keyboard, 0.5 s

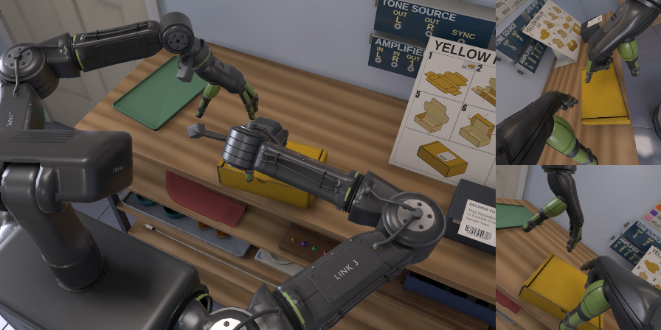R -19 800 707, -1 98 19, 37 -17 91, 71, tips 15 -12 123, 15 105 124, 6 43 75, -10 40 67, -21 39 60. L -92 784 818, -12 99 -6, -99 -13 -6, 96, tips 15 13 123, 21 -106 124, 4 -106 125, -13 -107 122, -28 -104 102. Base. Camera 1704, -4 76 65, 100 6 0

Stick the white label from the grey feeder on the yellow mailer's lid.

R> d3 r1 s5 L> d3 r2 s5 x1 B -56 -90 0.5
